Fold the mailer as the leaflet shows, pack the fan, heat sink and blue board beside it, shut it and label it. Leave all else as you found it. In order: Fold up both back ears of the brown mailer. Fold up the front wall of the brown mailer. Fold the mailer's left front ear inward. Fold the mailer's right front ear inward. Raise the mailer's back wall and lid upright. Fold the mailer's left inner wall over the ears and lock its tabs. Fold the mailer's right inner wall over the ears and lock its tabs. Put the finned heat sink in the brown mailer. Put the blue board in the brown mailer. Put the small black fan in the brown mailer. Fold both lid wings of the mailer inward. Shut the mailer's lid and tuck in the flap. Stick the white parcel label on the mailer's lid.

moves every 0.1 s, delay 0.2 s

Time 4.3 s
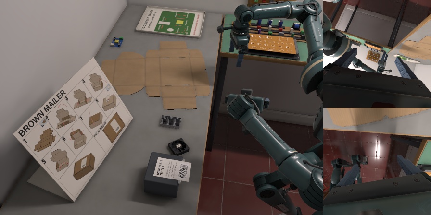C544 R587709556501600499490501599110e660659572 L582693463538557573409511539110e602670360

L483529464486523527500e499501501
L481525464485522524500e499502501
L480520465485521521500e500502500
L481516465485519517500e500502500
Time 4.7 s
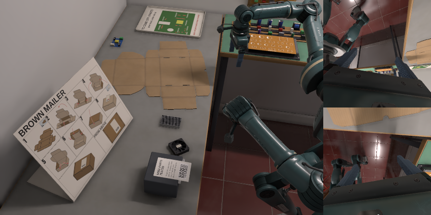C544 R587709556501600499490501599110e660659572 L575708447528584546431485570110e602672360

L482512467486517514500e500501500
L483509469486516512500e500501500
L484506471487514510500e500500500
L486504474488512508500e500501500
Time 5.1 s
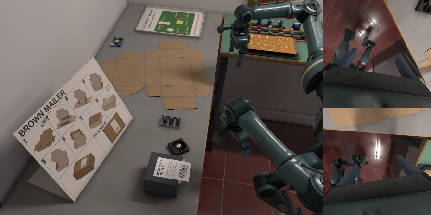C544 R587709556501600499490501599110e660659572 L567714432515597520458488590110e602672360

L488502477489510506500e500502500
L490501481490508505500e500501500
L492500484492506504500e499501501
L494500487494505503500e500502499
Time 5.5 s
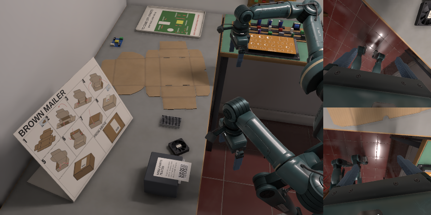C544 R587709556501600499490501599110e660659572 L561716420506600501476500597110e601673360

L496499490495504502500
L498499494
L499500498499501501500
hold
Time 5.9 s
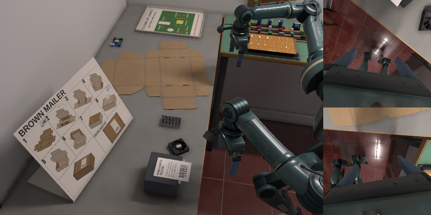C544 R587709556501600499490501599110e660659572 L559716415502600492483508598110e601673360

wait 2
R499500500
R497501501500498502500
R494501503501496504500
R490501504502494506500
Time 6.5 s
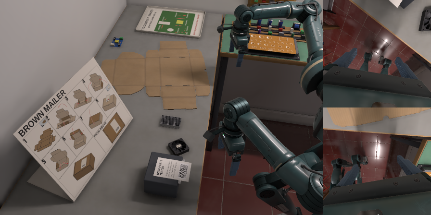C544 R587709556501600499490501599110e660659572 L558716415501600492483508598110e601673359

R486501505502492507500
R483501506502490509500e501505502
R480501507504488511500e502505502
R477500507506485513500e502506502
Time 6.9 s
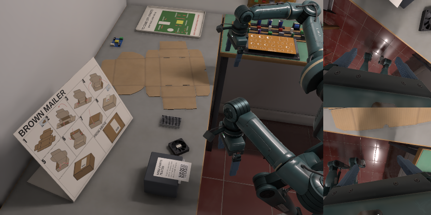C544 R583710558492600501481497598110e660661573 L558716415501600492483508598110e601673359

R473497508507483515500
R470495509509482516500
R467492508511480517500
R466490507514477518500
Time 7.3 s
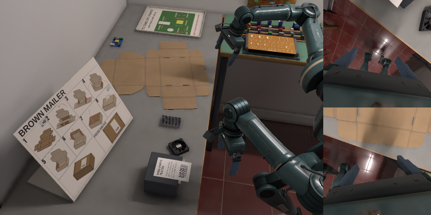C544 R573710561473596505461484591110e660664574 L558716415501600492483508598110e601673359

R464485506517476520500
R463481503519475521500e498515504
R463476500523474521500e497516504
R464472496526473522500e496514503
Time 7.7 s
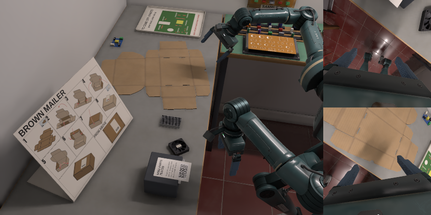C544 R557705565445583510442454567110e660669576 L558716415501600492483508598110e601673359

R465467492530473524500e496516503
R468462487533474525500e493514502
R472459481537475526500e493515502
R477455474540476527500e491514501
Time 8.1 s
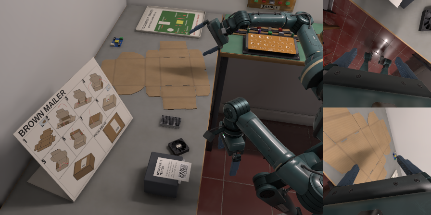C544 R541693564417555508447417517110e658677577 L558716415501600492483508598110e601673359

R482452467543477529500e489514501
R486450462545479533500e486515500
R490452462543483535500
R493459465539487534500
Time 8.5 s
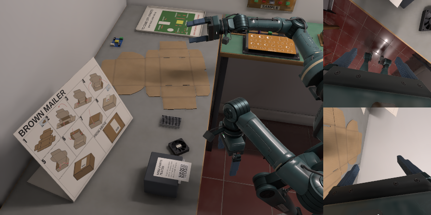C544 R530674552401515494490415449110e654683578 L559716415501600492483508598110e601673359

R495468465536488532500
R498477461535488530500
R502485455536488529500
R505495450537488528500
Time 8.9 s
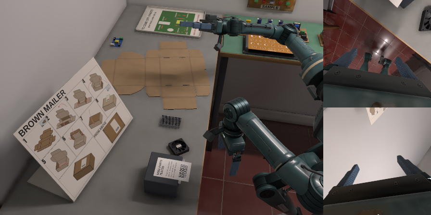C544 R526656536408476469538468413110e645690577 L559716415501600492483508598110e601673359

R507507447538488527500
R508516448538487526500
R508526450539486524500
R508535453540486523500
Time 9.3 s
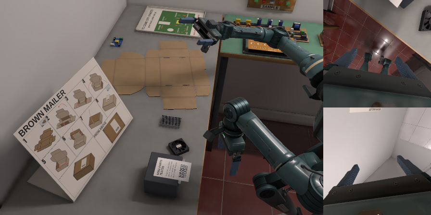C544 R528653514430468436553537424110e634693574 L558716415501600492483508598110e601673359

R507541459540486521500
R505545467539486519500
R503548476539486517500
R501549485539486515500
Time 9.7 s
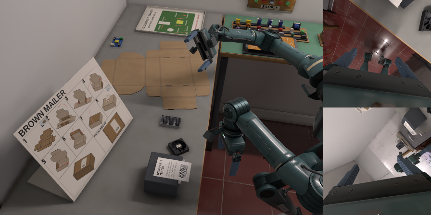C544 R531667493454496411542587474110e623693568 L558716415501600492483508598110e601673359

R499547494538486514500
R497544503537487511500
R496539510536488509500
R495533515534490508500
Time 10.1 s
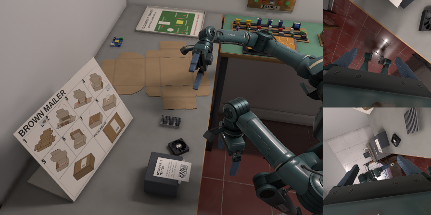C544 R532688486470540413517592536110e613690562 L558716415501600492483508598110e601673359

R494527520532491506500
R493521524531492504500
R493515525529493503500
R494509525526495502500
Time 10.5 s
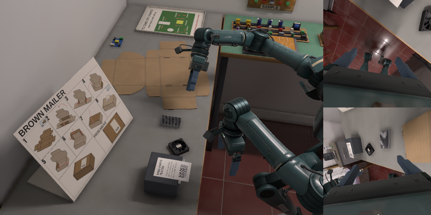C544 R530703492476576440498561579110e607685557 L559716415501600492483508598110e601673359

R495504525524496501500e491493489
R496501523522497501500
R496499520518498500500
R497497519516498500500
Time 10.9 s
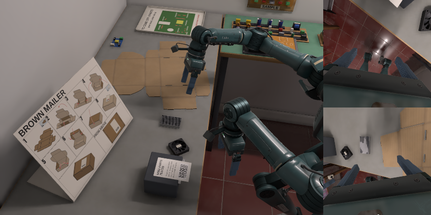C544 R528708503477594473488524596110e602681551 L559716415501600492483508598110e601673359

R498496516513499500500
R499495513510500500500
R500496509508500500500
R500497505505500500500
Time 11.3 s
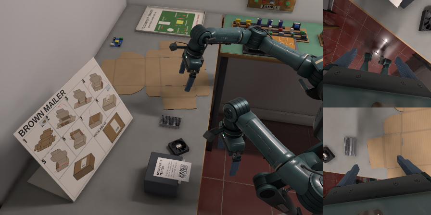C544 R526707511478597497485500599110e600677548 L558716415501600492483508598110e601673359

R500499502503500500500e498502498
hold
hold
hold
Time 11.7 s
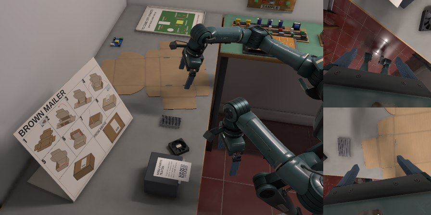C544 R526705514478597505485491598110e600676547 L559716415501600492483508598110e601673359

hold
B501497499
B503493498
B506489498
B507485497
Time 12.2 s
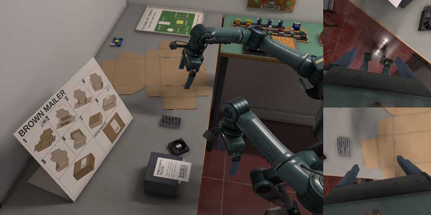C544 R526705515478597506485491598110e599676547 L558716416501600492483508598110e601673360

B509482496
R500500501 B510479495
B511476495
B513473495
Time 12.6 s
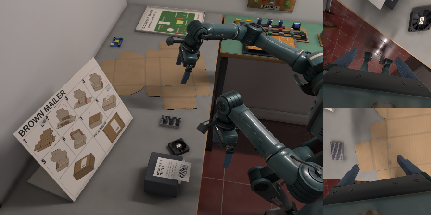C544 R523706523478597506486491599110e597676554 L554716424501600492484508598110e597673366

B514470494
B515468493
B516466492
B517465492
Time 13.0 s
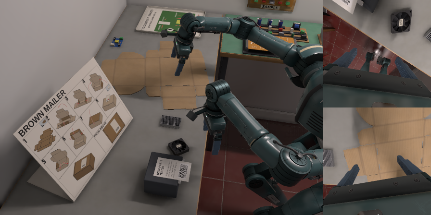C544 R517706538478597506488491599110e592676567 L546716438501600492486508599110e589673379

B517464492
B517463492
B517462492
B518462492
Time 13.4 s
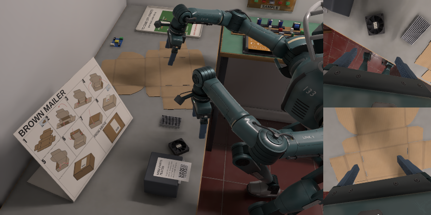C544 R510706557478597507491491599110e586676584 L537716456501600492489508599110e578673396

B518463492
B517464492
B517464492
B516466493
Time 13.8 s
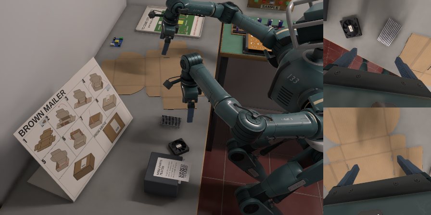C544 R504706577478597507493491599110e580676602 L528716476500600492491508599110e568673415

B515468493
B514470493
B513472494
B512475495
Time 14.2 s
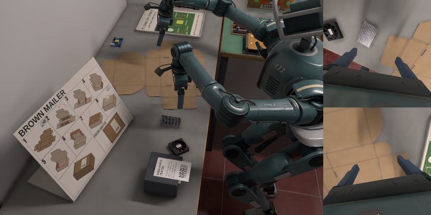C544 R498706596479597508495491599110e575676619 L520716493500600492493508599110e558673432

B510478495
B509482496
B507485497
B506489498
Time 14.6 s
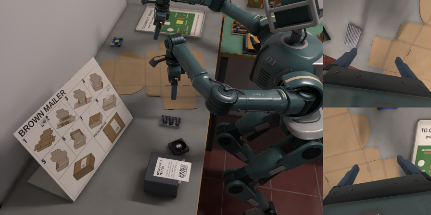C544 R495706609479597508497491600110e572676631 L515716506500600492495508600110e552673445

B504492498
hold
hold
hold
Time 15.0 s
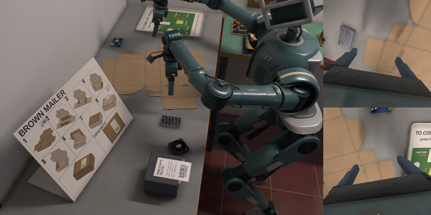C544 R493706614479597508498491600110e570676637 L513716512500600492496508600110e548673451

hold
hold
hold
hold
R500507501500500498460 L494503501500500500460
